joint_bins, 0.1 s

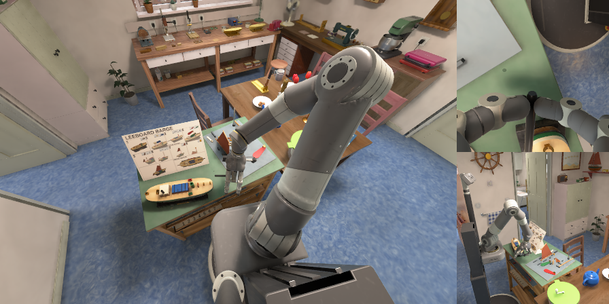R joints 47 35 52 138 -46 37 -143, 375 47 108, -13 15 -98, -97 20 16, 3, tips 0 -15 158, 30 95 176, 0 11 161, -30 95 176. Torso joints 831. Camera 10 142 869, 56 -11 -82, -20 -98 0

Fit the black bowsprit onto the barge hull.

123 132 127 127 125 131 124 0 128 128 128 128 128 128 128 128 128 128 128 128 128
